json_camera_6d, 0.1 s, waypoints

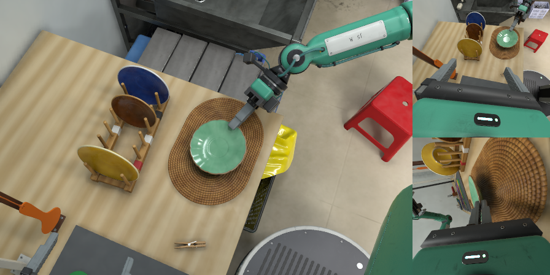R 70 -33 910, -66 73 19, 29 1 96, 4. L -179 180 567, 10 -48 87, 93 34 9, 110. Camera 882, 0 -39 -92
{"right": {"position": [0.070, -0.033, 0.910], "rotation": [-0.693, -0.686, 0.223, 0.293, 0.015, 0.956], "gripper": 0.004}, "left": {"position": [-0.179, 0.180, 0.567], "rotation": [0.342, -0.806, -0.484, 0.935, 0.344, 0.087], "gripper": 0.110}}

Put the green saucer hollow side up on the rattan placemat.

{"right": {"position": [0.071, -0.031, 0.912], "rotation": [-0.692, -0.686, 0.223, 0.290, 0.018, 0.957], "gripper": 0.000}, "left": {"position": [-0.179, 0.181, 0.567], "rotation": [0.342, -0.805, -0.484, 0.935, 0.344, 0.088], "gripper": 0.110}}
